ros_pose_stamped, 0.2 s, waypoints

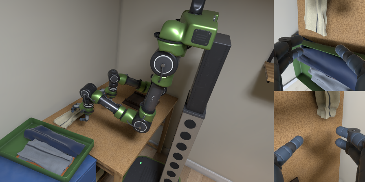R 503 16 156, 62 -6 -78, 77 -10 63, 55, tips 0 -37 145, 12 36 147, -12 36 147. L 542 241 153, 64 -8 -76, -76 9 -65, 56, tips 0 37 145, 12 -36 147, -12 -36 147. Base. Camera -57 978 939, 26 -81 -52, -92 -37 13
right_pose: {position: {x: 0.5034, y: 0.0157, z: 0.1556}, orientation: {x: 0.706, y: 0.625, z: 0.226, w: 0.245}}
right_gripper: {position: 0.0555}
right_thumb: {thumb_x: 0.0000, thumb_y: -0.0368, thumb_z: 0.1453}
right_index: {index_x: 0.0115, index_y: 0.0360, index_z: 0.1466}
right_middle: {middle_x: -0.0115, middle_y: 0.0355, middle_z: 0.1466}
left_pose: {position: {x: 0.5425, y: 0.2414, z: 0.1533}, orientation: {x: -0.623, y: 0.702, z: -0.259, w: 0.228}}
left_gripper: {position: 0.0560}
left_thumb: {thumb_x: 0.0000, thumb_y: 0.0372, thumb_z: 0.1455}
left_index: {index_x: 0.0115, index_y: -0.0361, index_z: 0.1469}
left_middle: {middle_x: -0.0115, middle_y: -0.0357, middle_z: 0.1466}
base: {forward: 0.0000, left: 0.0000, turn_left: 0.000}

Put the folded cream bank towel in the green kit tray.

right_pose: {position: {x: 0.5106, y: 0.0159, z: 0.1523}, orientation: {x: 0.707, y: 0.627, z: 0.220, w: 0.243}}
right_gripper: {position: 0.0558}
right_thumb: {thumb_x: 0.0000, thumb_y: -0.0371, thumb_z: 0.1453}
right_index: {index_x: 0.0115, index_y: 0.0363, index_z: 0.1466}
right_middle: {middle_x: -0.0115, middle_y: 0.0356, middle_z: 0.1466}
left_pose: {position: {x: 0.5491, y: 0.2412, z: 0.1495}, orientation: {x: -0.624, y: 0.703, z: -0.257, w: 0.225}}
left_gripper: {position: 0.0564}
left_thumb: {thumb_x: 0.0000, thumb_y: 0.0375, thumb_z: 0.1455}
left_index: {index_x: 0.0115, index_y: -0.0364, index_z: 0.1470}
left_middle: {middle_x: -0.0115, middle_y: -0.0360, middle_z: 0.1467}
base: {forward: 0.0384, left: 0.0010, turn_left: 0.014}
